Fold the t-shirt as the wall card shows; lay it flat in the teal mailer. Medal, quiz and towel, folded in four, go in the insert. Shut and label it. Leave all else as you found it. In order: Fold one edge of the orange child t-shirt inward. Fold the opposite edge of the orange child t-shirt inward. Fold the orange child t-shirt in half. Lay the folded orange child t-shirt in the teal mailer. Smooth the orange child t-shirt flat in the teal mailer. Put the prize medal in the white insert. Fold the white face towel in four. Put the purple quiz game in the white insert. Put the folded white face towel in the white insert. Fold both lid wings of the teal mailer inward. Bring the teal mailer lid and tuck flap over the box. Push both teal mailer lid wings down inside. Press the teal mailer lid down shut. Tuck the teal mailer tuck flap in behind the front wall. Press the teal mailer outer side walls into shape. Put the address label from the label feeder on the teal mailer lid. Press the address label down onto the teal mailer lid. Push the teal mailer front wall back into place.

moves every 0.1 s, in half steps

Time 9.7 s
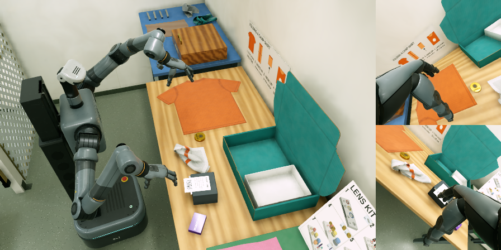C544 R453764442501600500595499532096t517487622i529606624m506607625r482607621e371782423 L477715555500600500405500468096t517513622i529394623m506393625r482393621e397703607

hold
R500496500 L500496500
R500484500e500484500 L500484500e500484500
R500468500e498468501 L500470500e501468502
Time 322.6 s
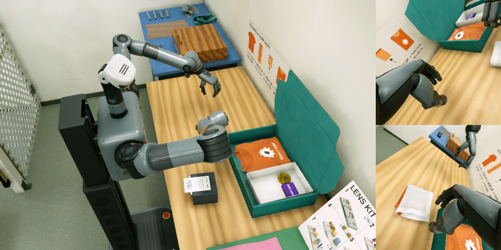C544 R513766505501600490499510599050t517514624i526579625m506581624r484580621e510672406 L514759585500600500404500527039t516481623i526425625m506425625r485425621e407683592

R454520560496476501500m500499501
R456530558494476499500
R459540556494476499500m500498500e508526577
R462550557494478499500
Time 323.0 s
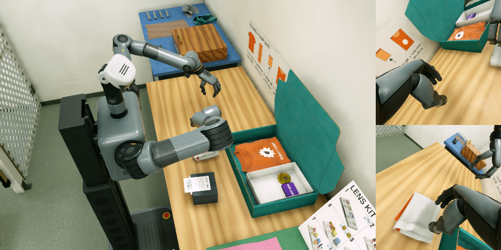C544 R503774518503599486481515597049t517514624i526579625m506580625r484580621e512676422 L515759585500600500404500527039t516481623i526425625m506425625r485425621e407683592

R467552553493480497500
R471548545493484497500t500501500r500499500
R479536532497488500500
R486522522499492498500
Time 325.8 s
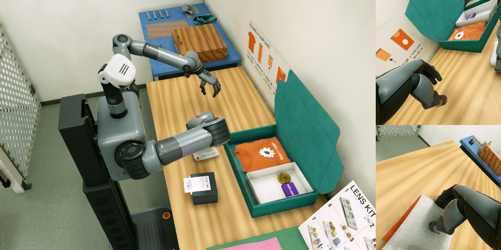C544 R496793527506598484469517593048t517515624i526579625m506579624r485579621e512690439 L514759585500600500404500527039t516481623i526425625m506425625r485425621e407683592

R502506499t500499500
R499506498
hold
hold
hold
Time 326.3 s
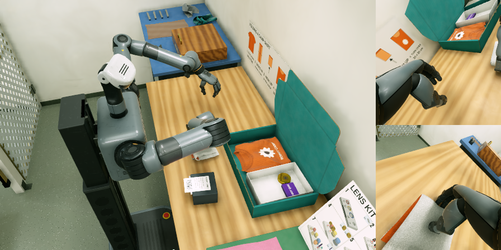C544 R496793527506598484469517593048t517515624i526579625m506579624r485579621e513691439 L514759585500600500404500527039t516481623i526425625m506425625r485425621e407683592

R500504497504500502500
R500504497507500503500
R502504496508500504500
R500506497508500504500t500502500i500498500m500498500r500498500
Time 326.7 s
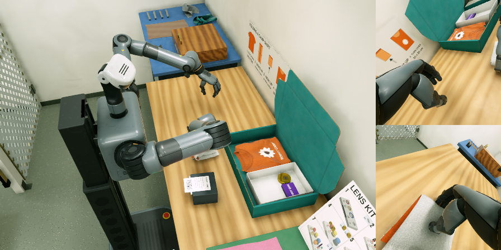C544 R496793527503599488468512594048t517514624i526579625m506579624r485579621e513692437 L514758585500600500404500527039t516481623i526425625m506425625r485425621e407683592

R500506497506500501500t500507500i500496500r501494500
Rt501514498i499492499m500496499
Rt501519497i499490498m500495499r500495500
Rt501518496i499491498m500495499r500496500
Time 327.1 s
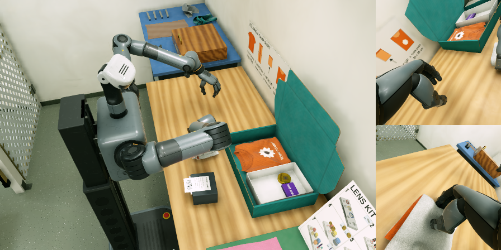C544 R496794526504599490468511594032t517524622i526570624m506574624r485573621e514692436 L514758585500600500404500527039t516481623i526425625m506425625r485425621e407683592

Rt501512498i500495499m500496500r500496500
Rt501506499i500498500m500497500r500496500
Rt500502501r500496500
Rt500503500m500498500
R500504500i500498500r500497500
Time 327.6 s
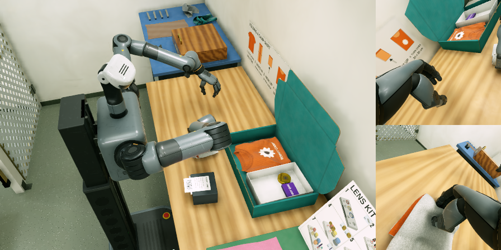C544 R496793526504599490468511594024t517528622i525568624m506570624r486567621e514692436 L514758585500600500404500527039t516481623i526425625m506425625r485425621e407683592

Rt501505499i500497500m500497500
Rt501511498i499494499m500496500r500498500
R499506498t501514496i499492498m500495499
Rt502520494i499489497m500494498r500498500
Rt503521493i499488497m500493498r500497500
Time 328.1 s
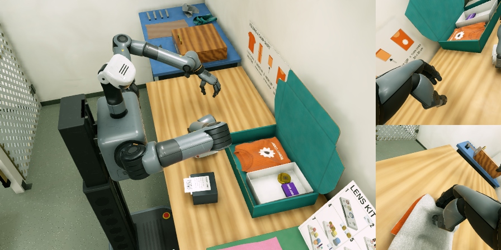C544 R496793526504599490468511594016t517533621i525564623m506566623r486566621e514692436 L514758585500600500404500527039t516481623i526425625m506425625r485425621e407683592

Rt503521493i499488497
Rt503521492i499487496m500494498r500497499
Rt503523491i499486495m500493498r500496499
hold
Rt504523491i499485495m500493498
Rt504524490m500493498r500497500
R500504500i499484495m500492498
Rr500497500
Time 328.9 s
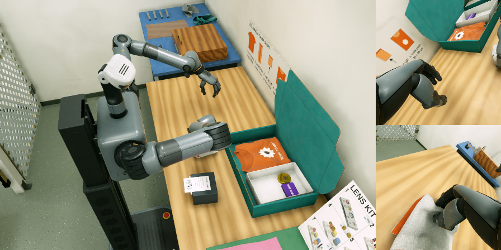C544 R496793526504599490468511594012t516535622i525563624m506563624r486562622e514692436 L514758585500600500404500527039t516481623i526425625m506425625r485425621e407683592

Rt504525490m500492497r500496499
R500506500i499484494m500492497
hold
Ri499483494
hold
hold
Rt504526489m500491497
hold
Rr500496499
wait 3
R502492499
R502480496
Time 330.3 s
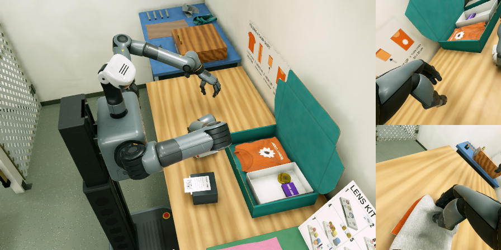C544 R496792526503599490468511594011t516535622i525562624m506562624r486560622e514691435 L514759585500600500404500527039t516481623i526425625m506425625r485425621e407683592

R503464490
R504446485t504526489
R506430481501502502500i499483494
R509424474498504501500e496450459
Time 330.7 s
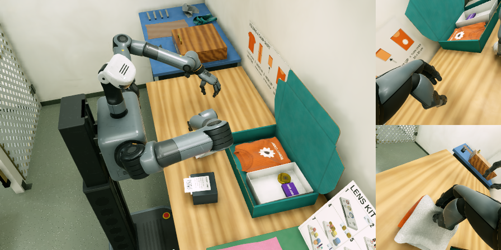C544 R498779523503600491469510595011t516535622i525562624m506562624r486560622e514685429 L514758585500600500404500527039t516481623i526425625m506425625r485425621e407683592

R509422471498508501500e492448457
R511424470500512500500t504527489m500491497e488450452
R514426468500514500500i499483494e486454449
R516430464500516500500r500496499e483456448
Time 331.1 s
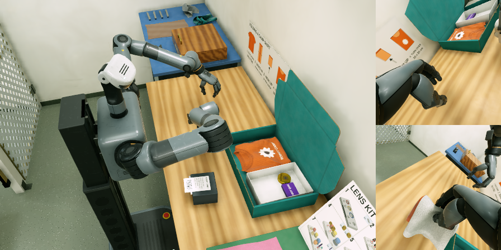C544 R500765517502600490476510597011t515535622i525562624m506563625r486560622e511674418 L515759585500600500404500527039t516481623i526425625m506425625r485425621e407683592

R522434462501524502500i499482493m500490496e480458443
R528438460501530502500e476462441
R531446461501532502500e475466444
R530458466503530500500r501493497
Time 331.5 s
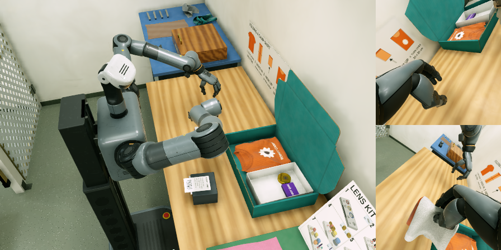C544 R507750507500600492500508600011t514535622i525562624m506563625r486560622e506665406 L515758585500600500404500527039t516481623i526425625m506425625r485425621e407683592

R524470475502524499500
R516482484500516500500
R507492493500508500500
Rr500495498
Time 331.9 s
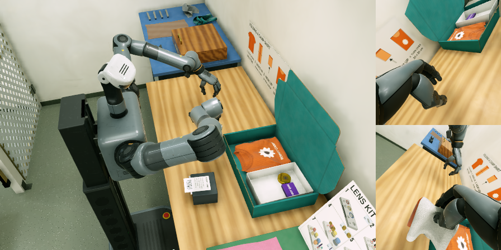C544 R509747504499600493510507599011t513535622i525562624m506563625r486559621e504662400 L515759585500600500404500527039t516481623i526425625m506425625r485425621e407683592

hold
hold
hold
hold
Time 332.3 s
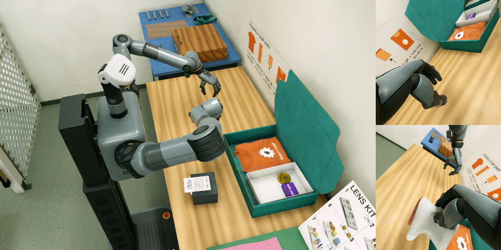C544 R509747504499600493510507599011t513535622i525562624m506563625r486559621e504662400 L515759585500600500404500527039t516481623i526425625m506425625r485425621e407683592

hold
hold
hold
hold
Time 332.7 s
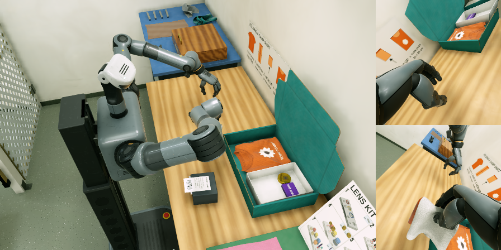C544 R509747504499600493509507599011t513535622i525562624m506563625r486559621e504662400 L515759585500600500404500527039t516481623i526425625m506425625r485425621e407683592

hold
hold
hold
hold
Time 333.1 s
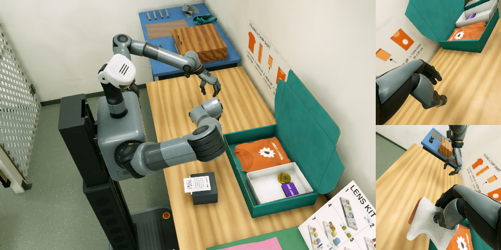C544 R509747504499600493509507599011t513535622i525562624m506563625r486559621e504662400 L515759585500600500404500527039t516481623i526425625m506425625r485425621e407683592

hold
hold
hold
hold
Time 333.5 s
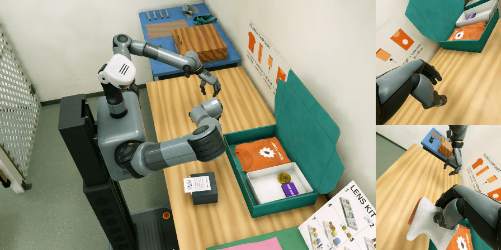C544 R509747504499600493509507599011t513535622i525562624m506563625r486559621e504662400 L515759585500600500404500527039t516481623i526425625m506425625r485425621e407683592

hold
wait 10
R509496491500506500500
R518492484500510500500
R531486475500518500500
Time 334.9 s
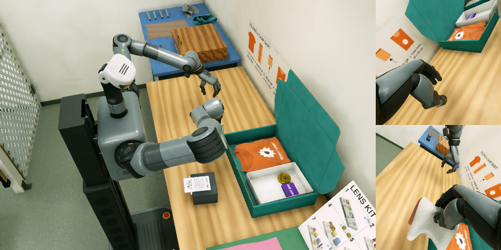C544 R512746502499600493515507599011t513535622i525561624m506563625r486559621e503662399 L514759585500600500404500527039t516481623i526425625m506425625r485425621e407683592

R543482464500524500500t507528488
R555482456500530500500e481492462
R560482450500532500500e478492462
R560482450500534497500
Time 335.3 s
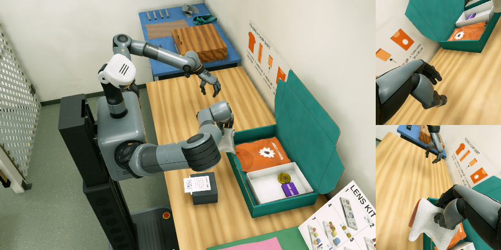C544 R524742492497600494536507593011t512535622i525561624m506563625r486560622e499661391 L515759585500600500404500527039t516481623i526425625m506425625r485425621e407683592

R562486449499534498500
R562490449500534500500
R563494450500534500500
R562498449499534498500
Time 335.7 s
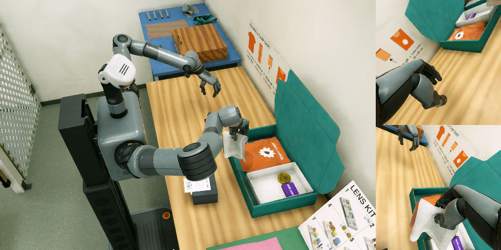C544 R538740481496600495559507581010t511535622i525560624m506563625r486560622e496662383 L515759585500600500404500527039t516481623i526425625m506425625r485425621e407683592

R563500448499536498500e491502484
R565502447500536500500i499483494e492500489
R565502447500536500500
R564504445499536498500m500489496
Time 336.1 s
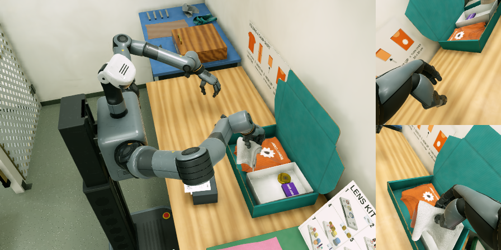C544 R552740470495600496578507562010t510535622i525559624m506563625r486560622e494663380 L514759585500600500404500527039t516481623i526425625m506425625r485425621e407683592

R564506445497534500500t510529488
R562506446498534501500
R559508448500534500500i499484493m500489496
R553512450499532498500e504504502
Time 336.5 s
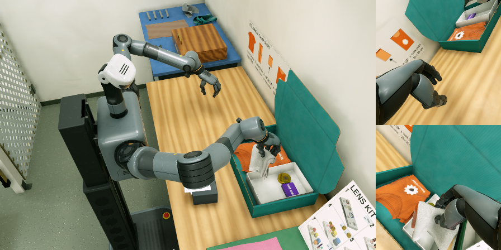C544 R564742460493600497590507543010t509534622i525559624m506562625r486560622e495666379 L515759585500600500404500527039t516481623i526425625m506425625r485425621e407683592

R548518454499528498500t511530488
R539528462499524498500
R530540469500520500500
R522536479500514500500
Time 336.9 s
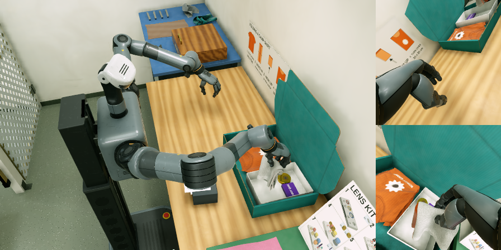C544 R574749451493600499597508525010t509534622i525558624m506562625r486560622e497668380 L515759585500600500404500527039t516481623i526425625m506425625r485425621e407683592

R514524488499510498500
R505510494
hold
hold
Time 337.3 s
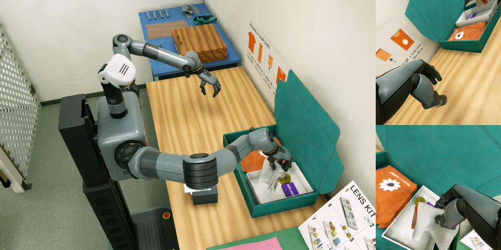C544 R575751449493600498597507522010t509534622i525558624m506562625r486560622e498669380 L514759585500600500404500527039t516481623i526425625m506425625r485425621e407683592

hold
hold
hold
hold
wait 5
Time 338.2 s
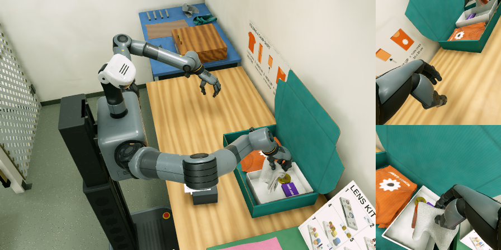C544 R575751449493600498597507522010t509534622i525558624m506562625r486560622e498669380 L515759585500600500404500527039t516481623i526425625m506425625r485425621e407683592

R501504502500508500500
R504508502500514500500
R507512503500520500500
R508518501500528500500e515500524
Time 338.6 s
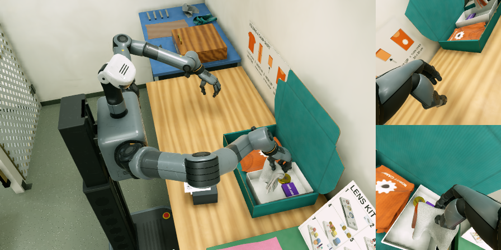C544 R576753450493600499599507510009t509534622i524558624m506562625r486560622e500670382 L515759585500600500404500527039t516481623i526425625m506425625r485425621e407683592

R511524502501532502500
R512528504500530503500
R511532505500524503500
R510534503500520503500
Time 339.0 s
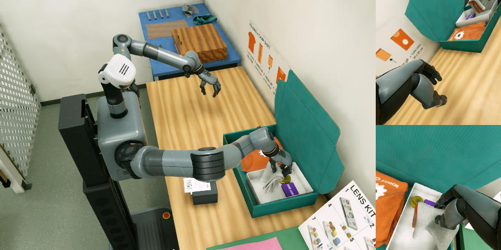C544 R579760451491600501599509490009t508534622i524558624m506562625r486560622e504672388 L515759585500600500404500527039t516481623i526425625m506425625r485425621e407683592

R508536501501514504500
R506538501501506504500
R504540502501502504500i499485494
R506542501500502507500e514516520
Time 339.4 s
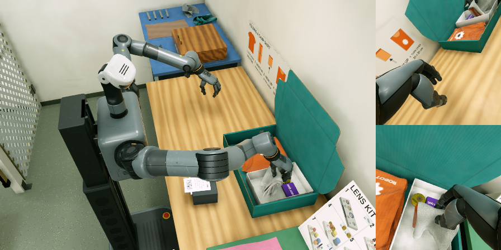C544 R580769451487599502598513486009t508534622i524557624m506561625r486560622e507676391 L515758585500600500404500527039t516481623i526425625m506425625r485425621e407683592

R506544501500502507500m500489496e515518521
R506544501502502506500i499485494e514522517
R507544500500502507500
R508540501501502509500t512532487
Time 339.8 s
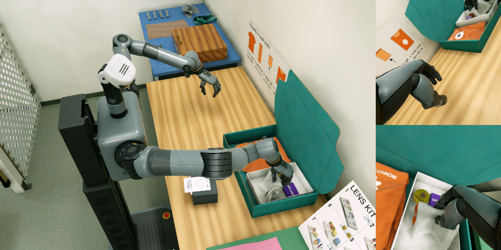C544 R581778452481598503597519485009t508533623i524556624m506561625r486560622e510681396 L515759585500600500404500527039t516481623i526425625m506425625r485425621e407683592

R508536501502500506500i499485494
R508532501502500506500
R507522503
R504512502500500503500t512533487m500489496
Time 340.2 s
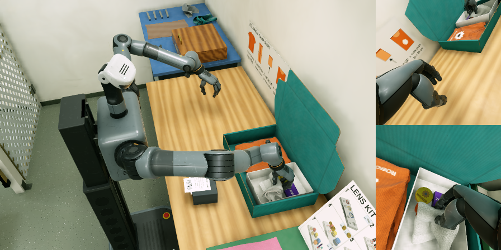C544 R583784452477597504596523486009t508533623i524556624m506560625r486560621e513686398 L515759585500600500404500527039t516481623i526425625m506425625r485425621e407683592

R502506499
hold
Ri499485493
Rm500489495
hold
R503498500500500500500
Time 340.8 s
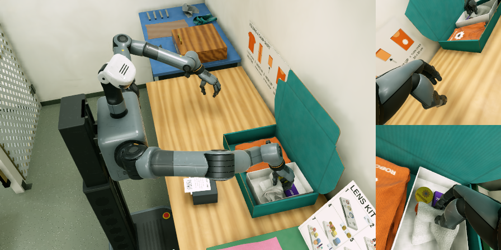C544 R583785452476597504596524486009t508533623i524556624m506560625r486560621e513686399 L515759585500600500404500527039t516481623i526425625m506425625r485425621e407683592

R508496501500498500500
R510496503499498498500
R510494503500498497500
R510494503500498497500
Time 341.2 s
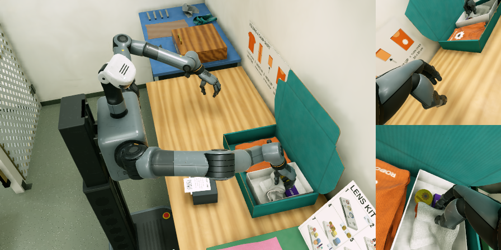C544 R585784453478597503597523488009t508533623i524556624m506560625r486560621e513687399 L515759585500600500404500527039t516481623i526425625m506425625r485425621e407683592

R510496500499498496500
R511496502499496496500
R511498502
R510498503500498497500
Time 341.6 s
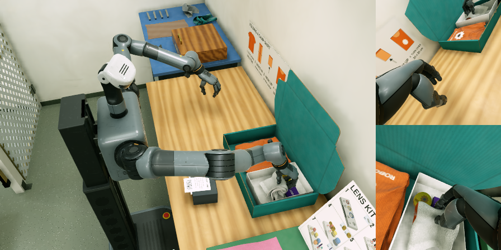C544 R588783453480598503597520490009t508533623i524556624m506560625r486560621e513687400 L515759585500600500404500527039t516481623i526425625m506425625r485425621e407683592

R510498503499498496500
R511498502499496496500
R511498502499496496500e500496507
R510500503499496496500
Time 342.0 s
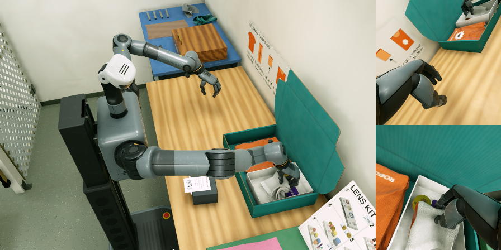C544 R590783454483599502598517493009t509533623i524556624m506560625r486560622e514687401 L515758585500600500404500527039t516481623i526425625m506425625r485425621e407683592

R510500503499498496500
R510502503499498496500
R511500502499496496500
R510500500499496496500
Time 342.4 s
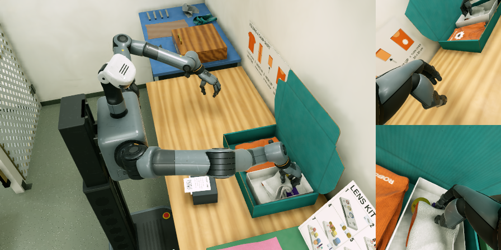C544 R592783454486599501599514496009t509533623i524556624m506561625r486560622e514688402 L515759585500600500404500527039t516481623i526425625m506425625r485425621e407683592

R511502502500498493500
R511504502500498493500
R510504503501496494500
R508504501499496496500
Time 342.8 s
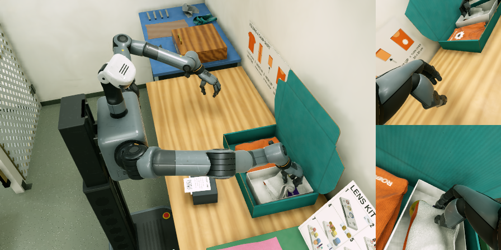C544 R595784455490599501599510498009t509534623i524557624m506561625r486560622e514689402 L515759585500600500404500527039t516481623i526425625m506425625r485425621e407683592

R508504501499496496500
R508504501501496494500
R506502501
hold
hold
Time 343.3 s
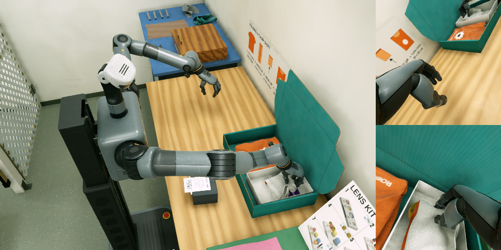C544 R596785455492600501600508500009t509534623i524557624m506561626r486560622e514690403 L514759585500600500404500527039t516481623i526425625m506425625r485425621e407683592

hold
R498500501
R496502501500500503500
R493502497499500506500
R490502497499500506500
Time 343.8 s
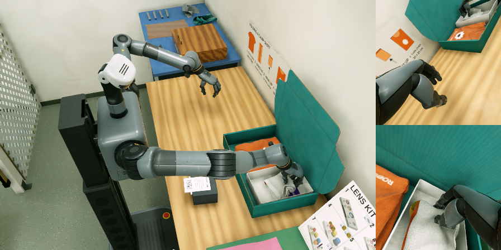C544 R595785455490599500599510501009t509534623i524557624m506561626r486560622e514690403 L515759585500600500404500527039t516481623i526425625m506425625r485425621e407683592

R490502497499500506500
R490504497499500506500
R490504497499500506500
R489504498500500507500
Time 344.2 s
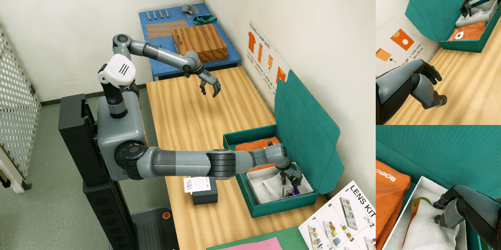C544 R593785454485599499599515501009t509534623i524557624m506561625r486560622e514690402 L514759585500600500404500527039t516481623i526425625m506425625r485425621e407683592

R489504498500500507500
R490502497499500506500
R490502497499500506500t511533486
R490502497499500506500
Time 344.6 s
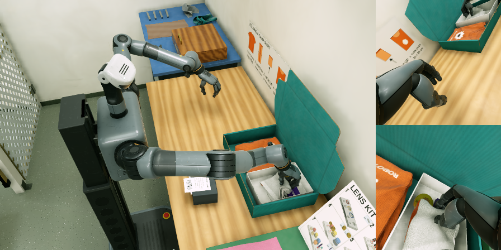C544 R590786454481598499598519501009t509533623i524557624m506560625r486560621e514690402 L515759585500600500404500527039t516481623i526425625m506425625r485425621e407683592

R489504498500502507500
R489502498e500494503
R489502498501500504500
R489502498499500506500
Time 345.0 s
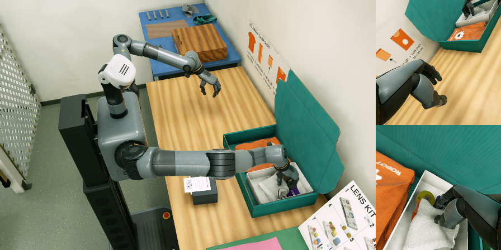C544 R588787454477597500597523501009t509533623i524556624m506560625r486560621e514689402 L514759585500600500404500527039t516481623i526425625m506425625r485425621e407683592

R490504497500500507500
R490502497
R489502495499500506500
R489502498499500506500
